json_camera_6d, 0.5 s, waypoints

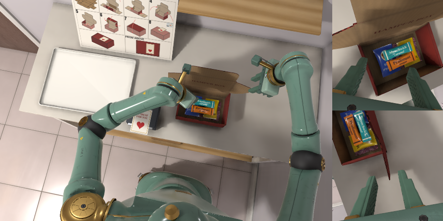R 311 -91 945, -25 13 96, 27 -94 20, 33. L 81 -62 977, 37 -4 93, 73 63 -26, 63. Base. Camera 1923, -1 -22 -98
{"right": {"position": [0.311, -0.091, 0.945], "rotation": [-0.930, -0.309, -0.198, 0.270, -0.942, 0.202], "gripper": 0.033}, "left": {"position": [0.081, -0.062, 0.977], "rotation": [0.578, -0.773, -0.261, 0.728, 0.633, -0.263], "gripper": 0.063}, "base": [0.000, 0.000, 0.000]}

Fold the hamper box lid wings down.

{"right": {"position": [0.310, -0.091, 0.944], "rotation": [-0.930, -0.309, -0.198, 0.270, -0.942, 0.201], "gripper": 0.033}, "left": {"position": [-0.015, -0.120, 0.974], "rotation": [0.744, -0.253, -0.618, 0.102, 0.958, -0.269], "gripper": 0.036}, "base": [0.000, 0.000, 0.000]}
